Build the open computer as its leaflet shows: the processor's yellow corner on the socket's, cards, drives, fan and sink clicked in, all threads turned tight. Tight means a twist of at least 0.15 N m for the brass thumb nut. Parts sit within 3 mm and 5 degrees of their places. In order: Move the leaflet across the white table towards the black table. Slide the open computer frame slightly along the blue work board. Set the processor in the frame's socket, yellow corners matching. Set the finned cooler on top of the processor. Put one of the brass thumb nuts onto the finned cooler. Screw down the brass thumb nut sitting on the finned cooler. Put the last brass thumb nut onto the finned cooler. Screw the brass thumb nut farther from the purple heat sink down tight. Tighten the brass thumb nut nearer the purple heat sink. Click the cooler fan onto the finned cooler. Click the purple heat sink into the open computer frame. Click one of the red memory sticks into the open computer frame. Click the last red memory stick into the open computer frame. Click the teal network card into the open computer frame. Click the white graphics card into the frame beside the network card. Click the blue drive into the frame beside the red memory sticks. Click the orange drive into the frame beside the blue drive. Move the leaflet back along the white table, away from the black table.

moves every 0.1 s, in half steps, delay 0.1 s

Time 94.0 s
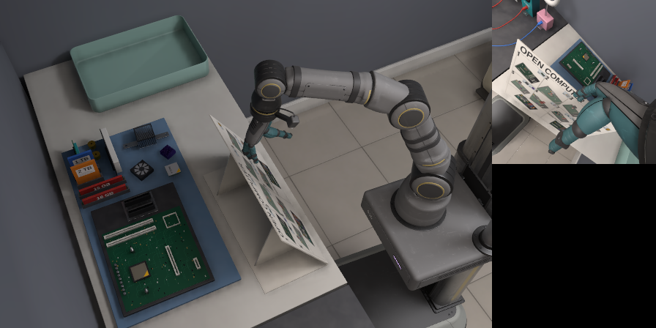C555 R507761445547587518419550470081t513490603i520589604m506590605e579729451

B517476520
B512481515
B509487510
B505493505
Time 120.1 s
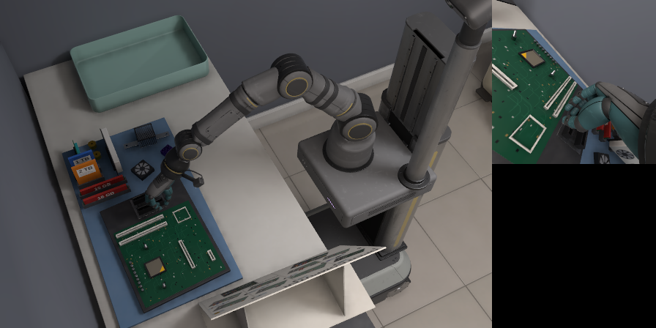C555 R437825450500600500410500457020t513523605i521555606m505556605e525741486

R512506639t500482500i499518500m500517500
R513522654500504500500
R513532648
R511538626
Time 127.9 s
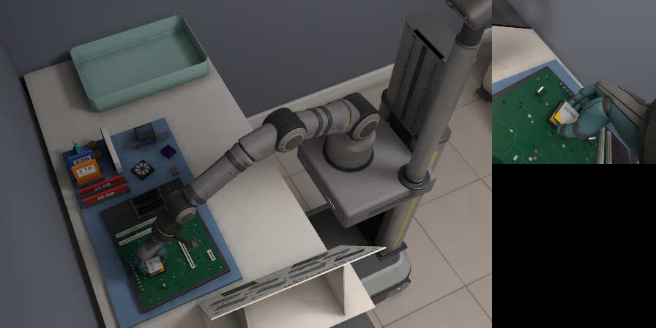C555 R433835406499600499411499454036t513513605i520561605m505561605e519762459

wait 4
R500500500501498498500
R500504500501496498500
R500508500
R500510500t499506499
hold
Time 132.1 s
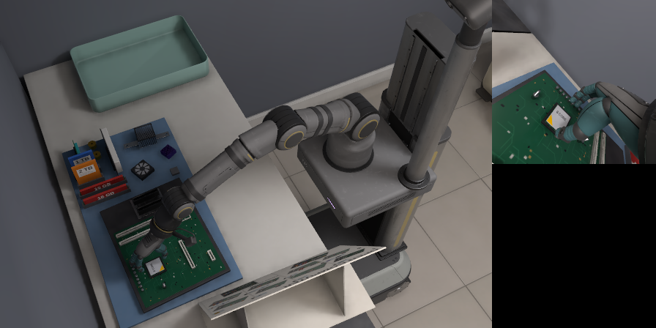C555 R433829408500600499410500456061t513503605i520576606m505576606e520759460

R480444616491562497500
R475450642489576496500
R472456654488582498500
R472460660487586500500
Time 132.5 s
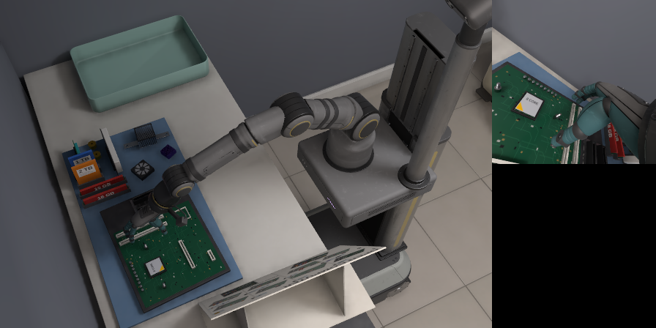C555 R430822424501600494401500485074t513496605i520582606m505583605e523752462

R472462660487586501500
R472462660489588502500
R472462660488586504500
R472464660490586505500
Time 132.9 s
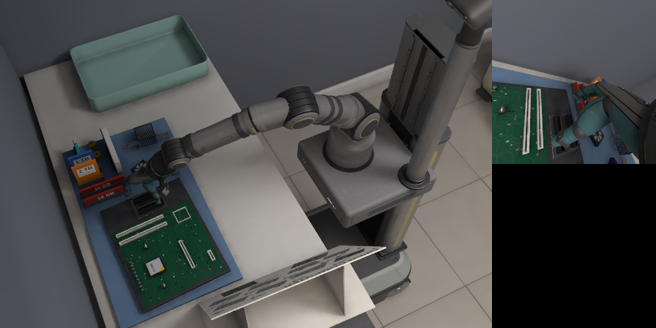C555 R424815453495599486408500539074t513496605i520582606m505583605e526747464

R473464659491586507500
R475466653493584508500
R477470643493578508500
R479482625495568509500
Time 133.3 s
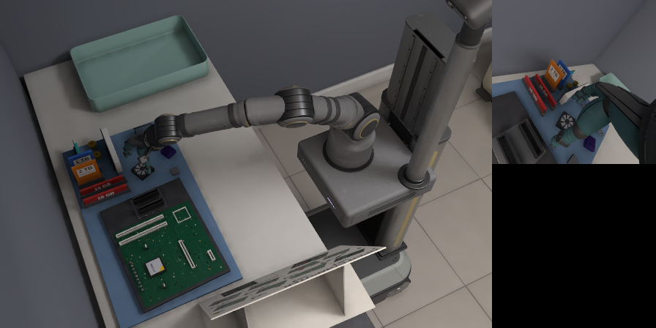C555 R419809478484598486435500576074t513496605i520582606m505583605e523750466

R483494603495556507500
R489508570498538506500
R494516540499522504500
R497516520
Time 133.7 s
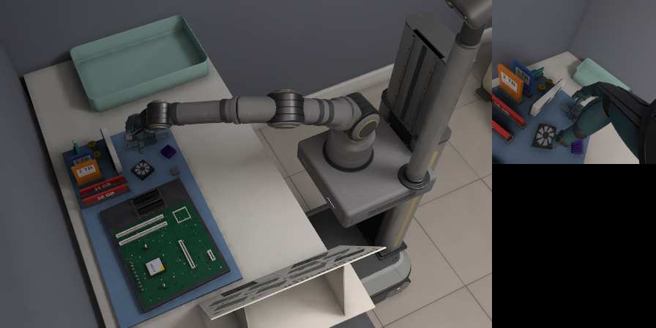C555 R417809491477597488457501590074t513496605i520582606m505583605e519754468

R499510508500504500500
hold
R500500500
hold
hold
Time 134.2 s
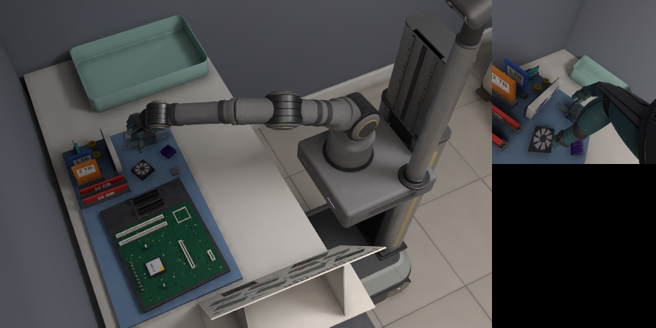C555 R417810492477597489459501591074t513496605i520582606m505583605e518755468

hold
R507496528497502509500
R513498558492504521500
R523520598487508534500
R528550619484508543500
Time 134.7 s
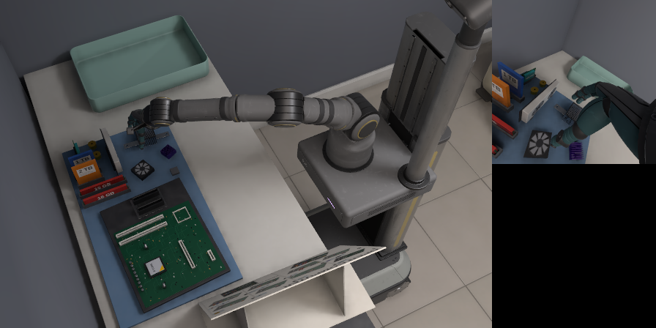C555 R417810497471595487460500591074t513496605i520582606m505583605e520753468

R526570621484510543500
R522574602486508537500
R511564568491506524500
R502550539494504515500
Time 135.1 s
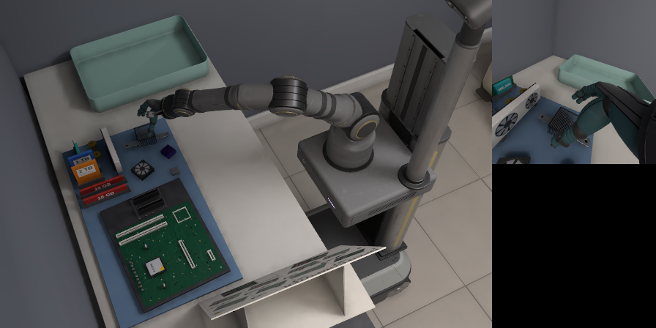C555 R421822516449584480464500593074t513496605i520582606m505583605e521749475

R498532516
hold
hold
hold
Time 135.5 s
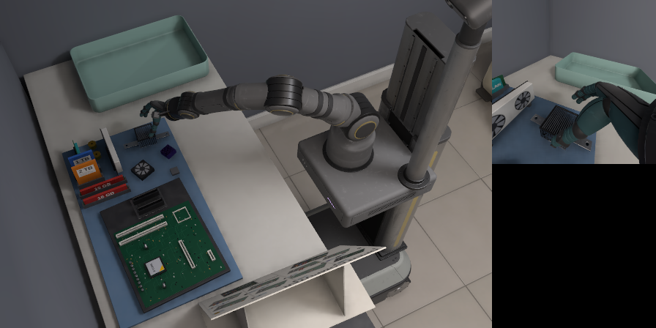C555 R420826518446582480465500594074t513496605i520582606m505583605e519750476

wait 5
R494516498
R489532494
R486546493
R485548494
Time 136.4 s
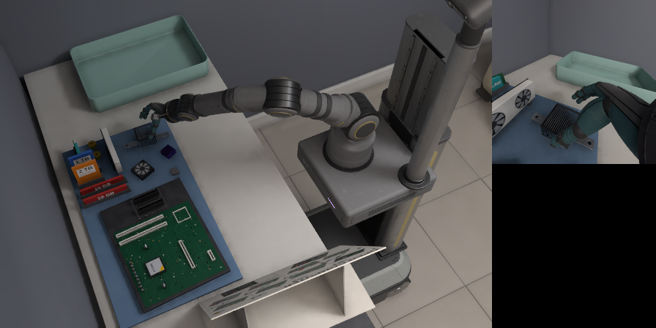C555 R419829518446582480465500594074t513496605i520582606m505583605e517753475

R489540496
R493530497
R496518499
hold
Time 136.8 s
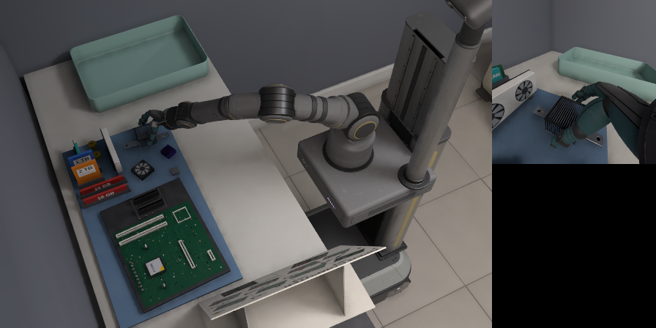C555 R418835517446582480465500594074t513496605i520582606m505583605e515757475

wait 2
Rt500503500i500498500m500498500
Rt500505500i500496500m500495500
Ri500496500
Rt500504500i500496500m500495500
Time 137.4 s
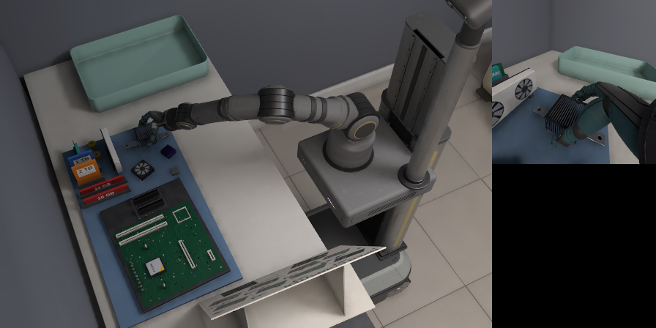C555 R418836517446582480465500594069t513498605i520580606m505581605e515758475

Rt500504500i500496500m500495500
Rt500504500i500496500m500495500
Rt500504500i500496500m500495500
Rt500504500i500496500m500495500
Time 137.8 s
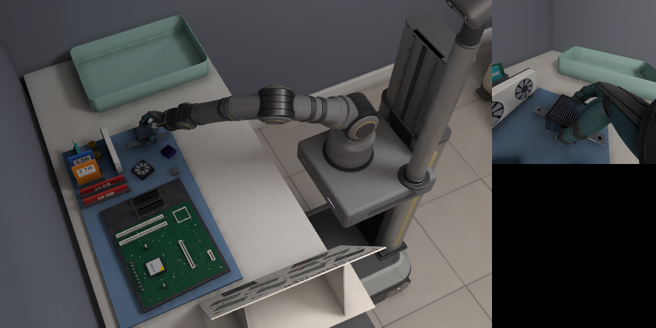C555 R418836517446582480465500594059t513503605i520575606m505574605e515758475

Rt500504500i500496500m500495500
Rt500499500i500496500m500500499
Rt499500500i500501500m500499500
Rt500514500i500495500m500494499
Rt501528496i499489499m500487498
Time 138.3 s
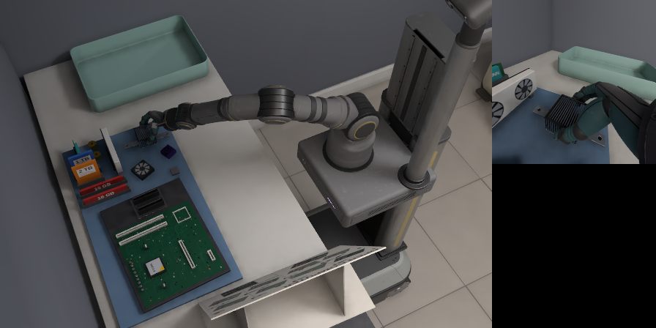C555 R418836517446582480465500594054t513504605i520571606m505571605e515758475

Rt503536492i499483498m500483496
R500494500
R499468497t503534491i499482497m499481495
R500438489500494500500
R505410459500480500500
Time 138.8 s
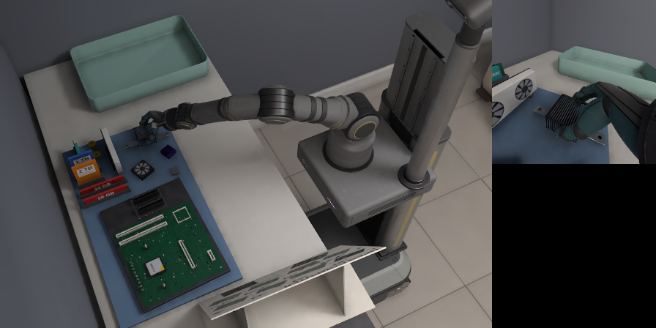C555 R418835517446582480465500594050t513508605i520571606m505571605e515757475

R512402423500464500500
R515422384500448500500
R519448358500436500500
R519474341500428500500
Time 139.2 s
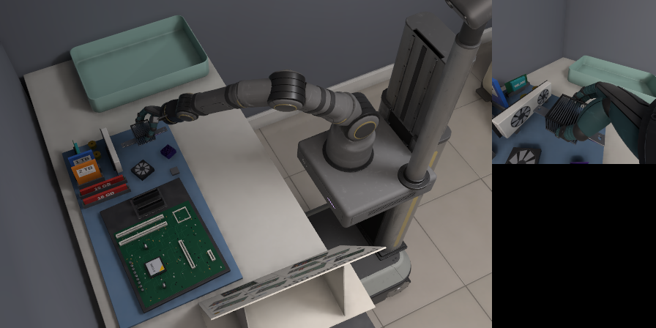C555 R419821507450582472451500587050t513508604i520570605m505570605e522746478

R519484334500424500500
R519488330500422500500
R519488330499422502500
R519488330497422501500
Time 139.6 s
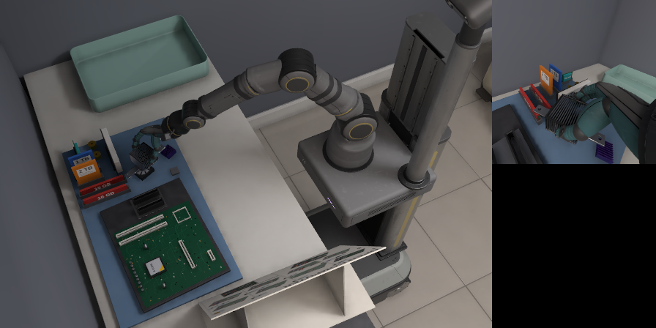C555 R423818481465583455421500561050t513508604i520570605m505570605e527739487

R517488329497424501500
R517486329497424501500
R517486329497424501500
R516488331497424501500
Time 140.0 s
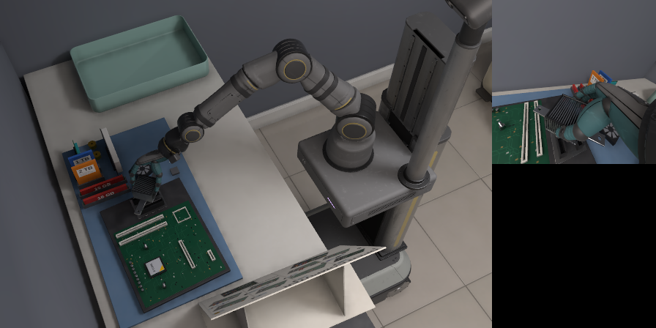C555 R427817449490583445402500518050t513508604i520570605m505570605e522745499

R516490331498424499500
R517496335498426499500
R515508345496430499500
R513528375496444499500
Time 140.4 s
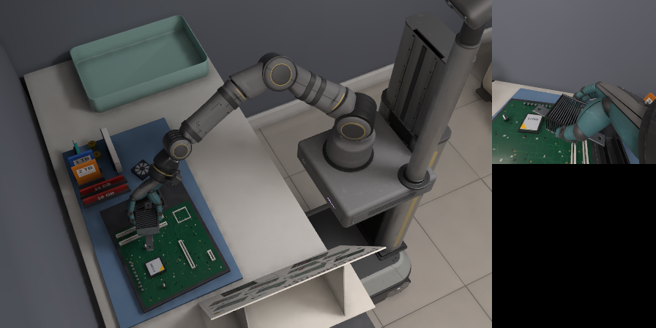C555 R431816422513583445403500476050t513508604i520570605m505570605e512759496

R510546405498458499500
R508550445498476499500
R504542472
R501526492
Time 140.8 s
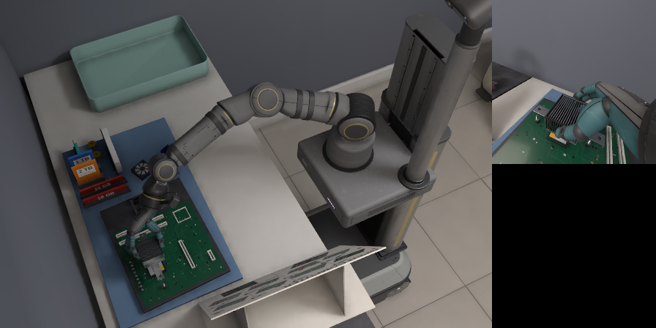C555 R433821408526582449411501455050t513508604i520570605m505570605e507770489

R501512498499500502500
hold
hold
hold
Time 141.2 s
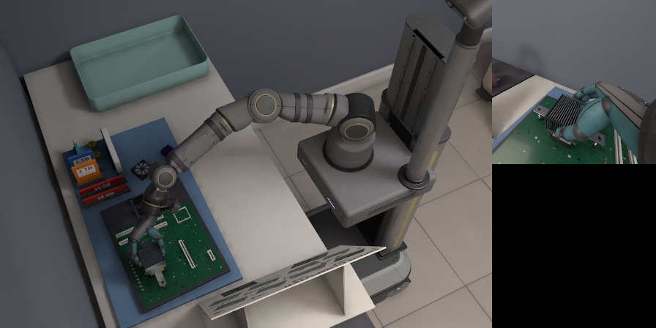C555 R433825406526582449411500454050t513508604i520570605m505570605e507773488

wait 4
R502500501499498502500
R504502501498498506500
R504508501
R501510503e500508513
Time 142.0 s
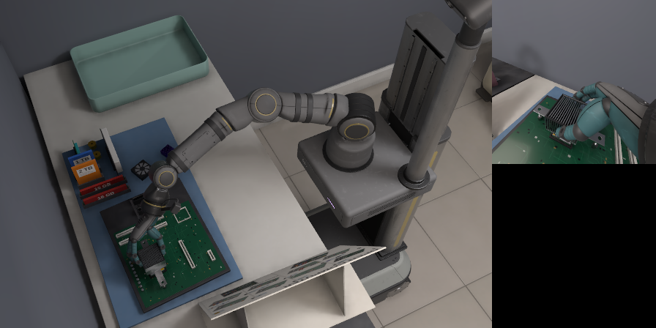C555 R433825407526582449411499453050t513508604i520570605m505570605e507772488

R502514501e497512507
R499516502
R499516502
R499516502
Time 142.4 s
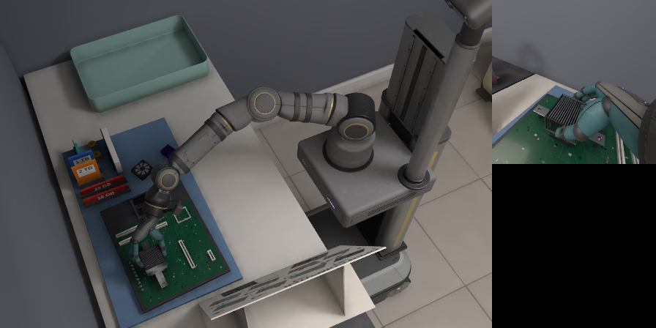C555 R433828407524582449412497453050t513508604i520570605m505570605e506774490

hold
hold
hold
hold
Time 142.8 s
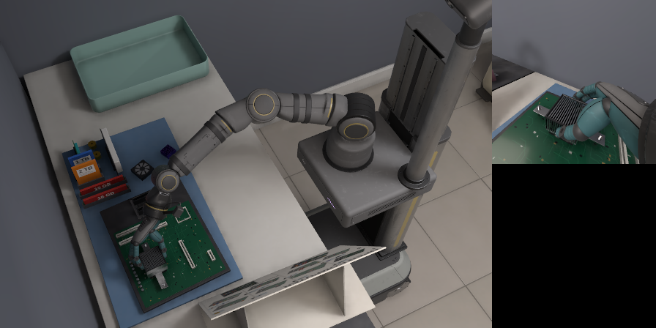C555 R433830407524582449412497453050t513508604i520570605m505570605e506775490

R502500501t501518498i499491499m500490498
Rt499500500i500499500m500499500
Rt500499500i500501500m500501500
Rt500499500i500502500m500502500
Rt500499500i500502500m500502500
Rt500498500i500503500m500503500
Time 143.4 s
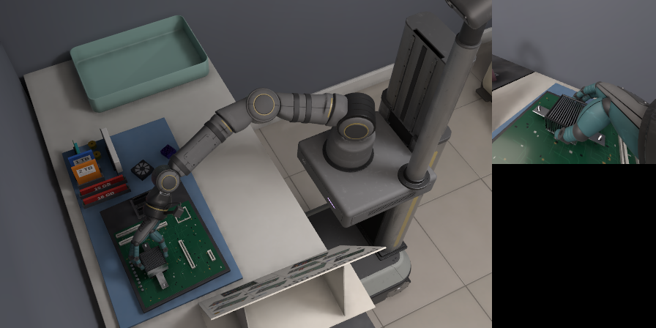C555 R433830407524582449412497453055t513505604i519572605m505572605e506775490

R500498500t500493500i500508500m500508500
Rt500493500i500508500m500508500
Rt500496500i500505500m500505500
Ri501500500m500501500
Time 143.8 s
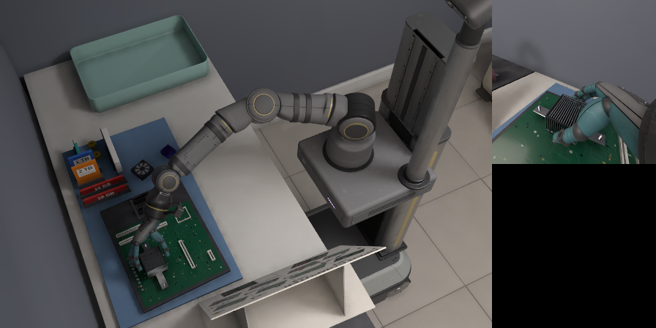C555 R433830407524582449412497453067t513499604i520579605m505579605e506775490

Rt500501500
Ri500499500
R499486502
R499462502
R502442518503500503500
R505436549511502506500
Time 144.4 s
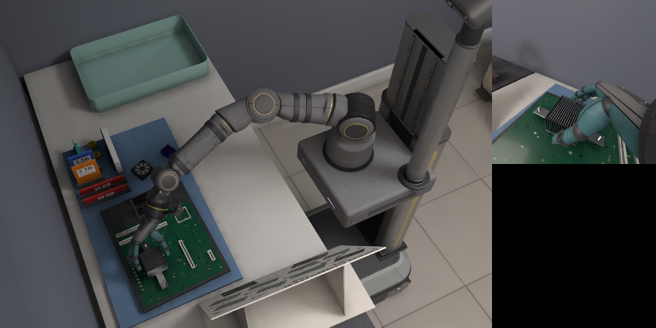C555 R433828407524582449412497453068t513499604i520579605m505580605e506774490

R508452588518502509500
R511478624526502512500
R513502648529502513500
R516516658531504514500
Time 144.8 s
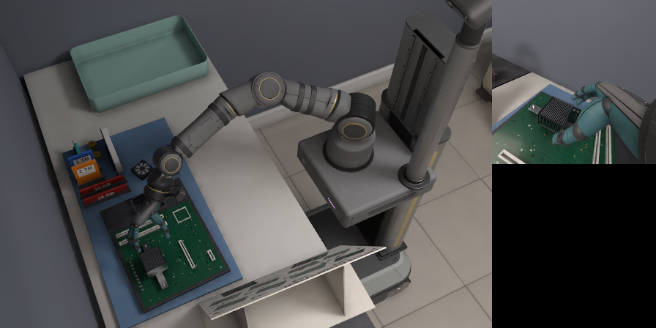C555 R434820418520587455411497454068t513499604i520579605m505580605e510764497

R516522662532504512500
R516526662534504513500
R517526660534504513500
R515526659534504513500e547466552
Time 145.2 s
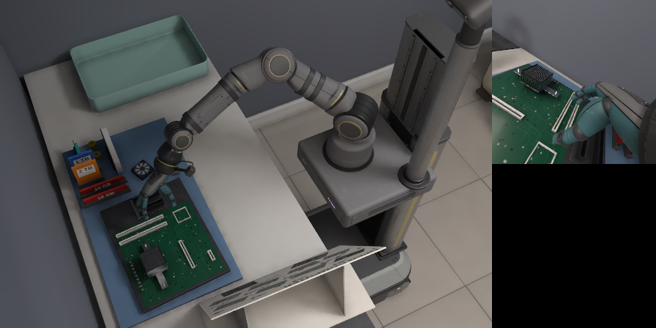C555 R436824447511596473410498456068t513499604i520579605m505580605e519752511

R516528658532504512500
R514528650532504512500
R514530635528504510500
R511534613525502507500
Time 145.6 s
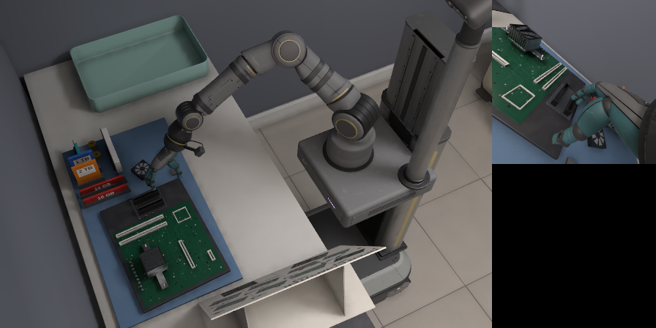C555 R438828470504599488409499457068t513499604i520579605m505580605e524749517

R508536582518502504500
R505534551512502502500
R502528524
R501516509504500501500
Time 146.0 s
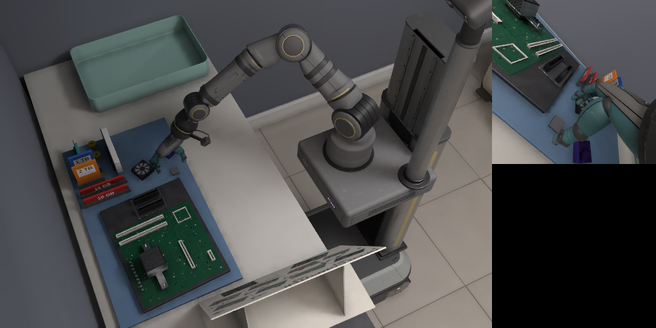C555 R440834486500600499409500459068t513499604i520579605m505580605e527748520

hold
hold
hold
hold
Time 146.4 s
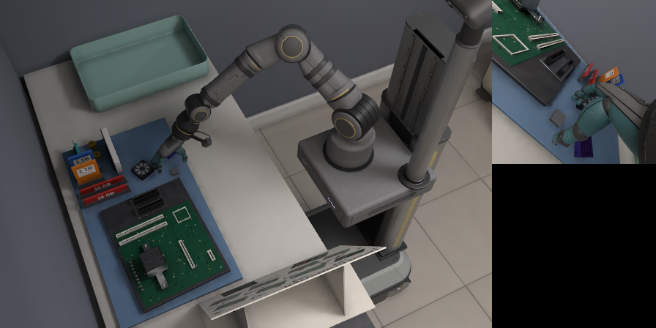C555 R440836487500600500409500459068t513499604i520579605m505580605e527748519

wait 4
Rt500506500i500495500m500495500
Rt500512500i500489500m500489500
Rt500512500i500489500m500488500
Rt500512500i500489500m501488500
Rt500505500i500498500m500497500
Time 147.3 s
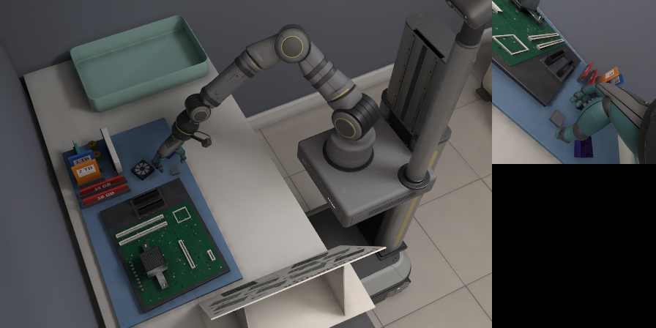C555 R440836487500600500409500459049t513508605i520570605m505571605e527748519

Rt501522496i499490499m500490498
Rt500501500i500496500m500497500
Rt500508499i500493499m500493499
Rt499493501i501501500m500501501
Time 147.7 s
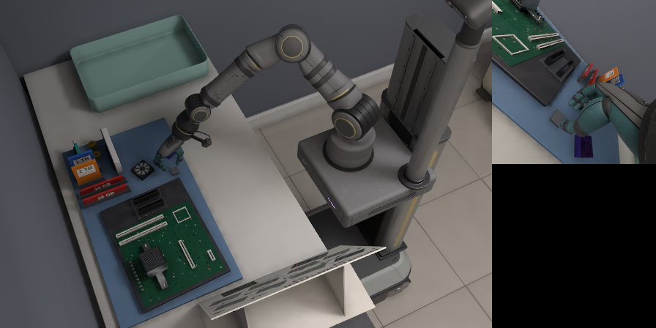C555 R440836487500600500409500459025t513523603i519561605m505561605e527748519

hold
R500508500
R503524497m500501500
R504536495
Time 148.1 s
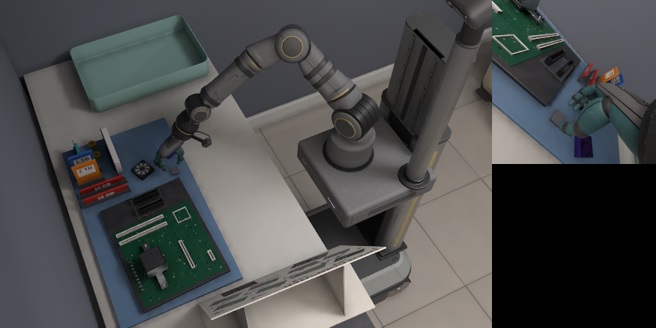C555 R440836487500600500409500459032t512517604i520562605m505562605e527749519

R504540495
R507530498
R513518505
R520506510
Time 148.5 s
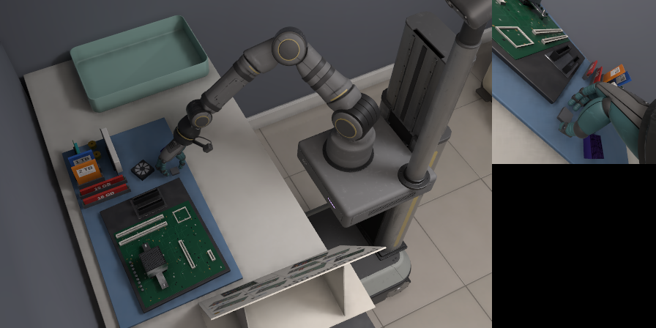C555 R441842487500600500409500459033t512516604i520562605m505562605e525750519

R526504512
R526504512
R524504509
R522504510m500496500
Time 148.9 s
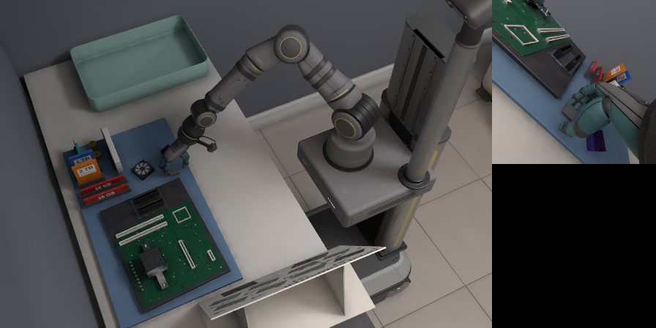C555 R444842488499600500409499459036t512517604i521566605m505566606e527748520

Rt501506500m500495499
Rt502515497i499489499m500490498
Rt503526492i498483497m499483495
Rt503527489i498480496m499480494
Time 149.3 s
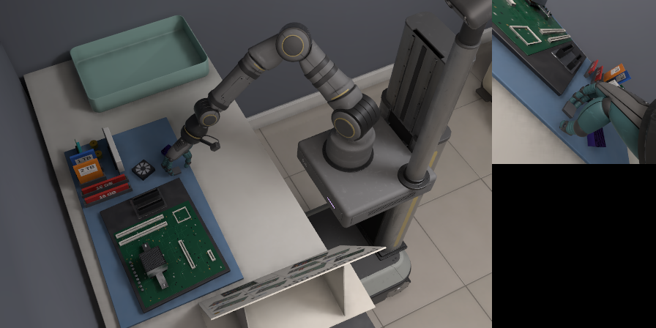C555 R445842489499600500409499459033t513522604i521568606m506568606e528748520

Rt499486503i499495500m500495500
Rt498477505i499496500m500496500
Rt498473506i499495500
Rt499488501i499494499m500494499
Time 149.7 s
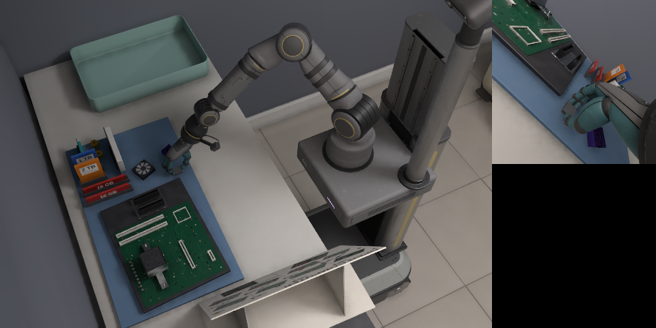C555 R445842489499600500409499459028t514525603i520566606m505566606e528748520

Rt500498500i500493499
Ri500493499m500494499
Ri499493499m500494499
Rt499502500i499493499m500494499
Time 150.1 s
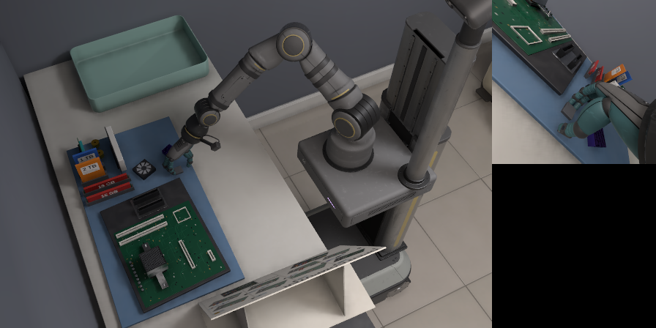C555 R446842489499600500409499459037t513514605i521564605m506564606e528748520

Ri499493499m500494499
R501502503t499501500i499496499m500497499
R491488497
R478470492
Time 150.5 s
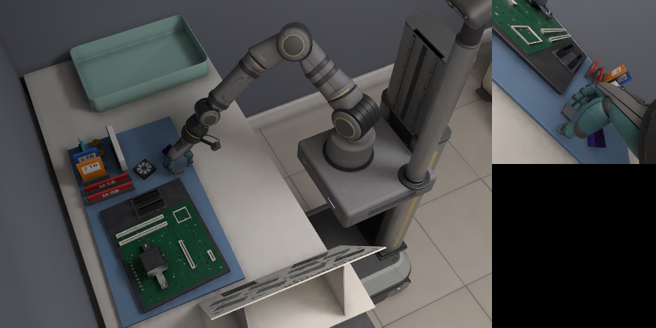C555 R446842489499600500409500459037t513513605i520563605m506563605e528747520

R472444490i500498500m499499499
R474426488i500502501m500502501
R486420493t501500500i501504501m500504501
R493424497
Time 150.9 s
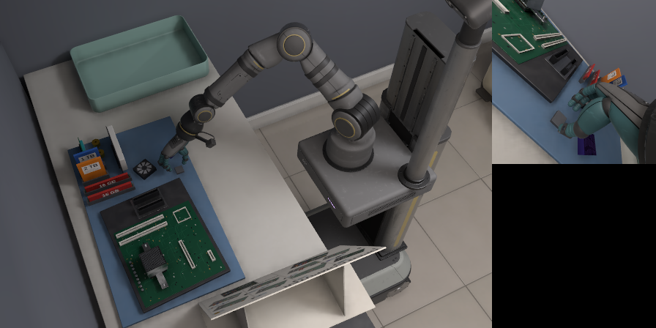C555 R442835487500600500409500459034t512514605i520561605m505561605e529746519

R498440499i500502500
R498456499
R498476499i500501500
R500488500
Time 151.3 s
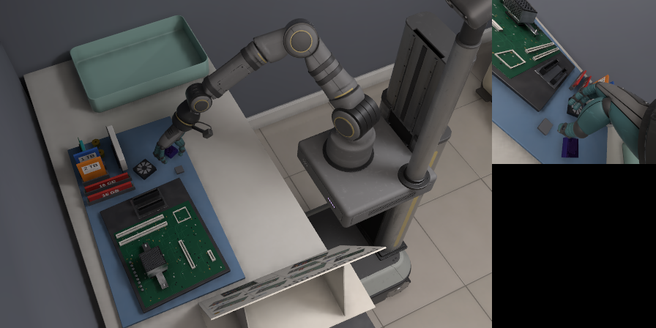C555 R441824487500600501409500459037t513514605i520564605m505565605e532743519

R500496500
hold
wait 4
R500502500
hold
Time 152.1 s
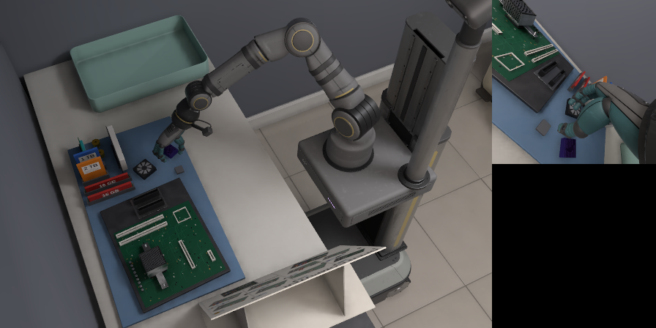C555 R441823487500600500409500459038t513514605i520565606m505565605e532743519

hold
hold
hold
B500498500
B500490500
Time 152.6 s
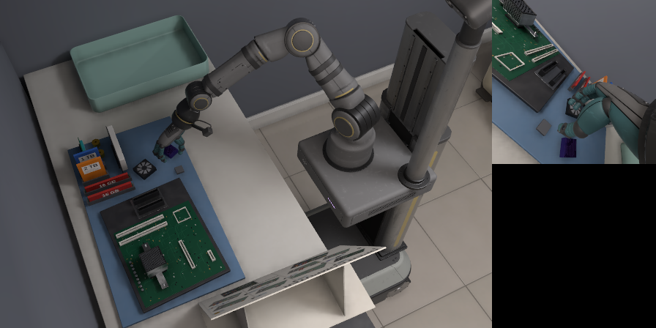C555 R441823487500600500409500459038t513514605i520565606m505565605e532743519

B500479500
B500467499
B500457499
B500448499
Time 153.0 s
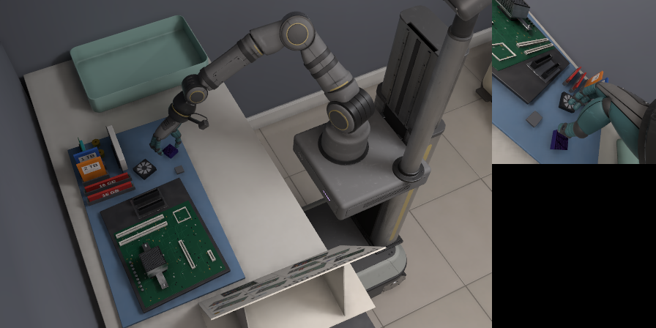C555 R438823496500600501409500459038t513514605i520565606m505565605e529743525

B500440500
B499434499
B499430499
B499428499
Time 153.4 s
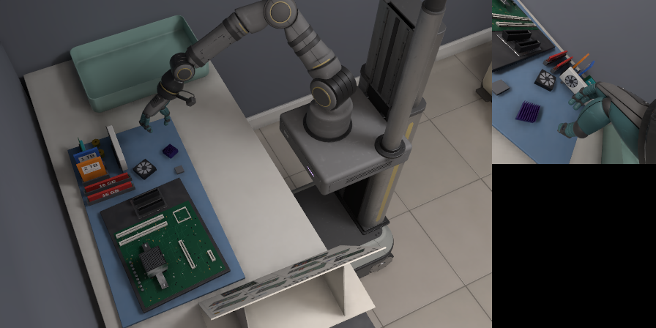C555 R427823518500600501409500459038t513514605i520565606m505565605e520743547

B500427499
B500429499
B500433499
B500438499
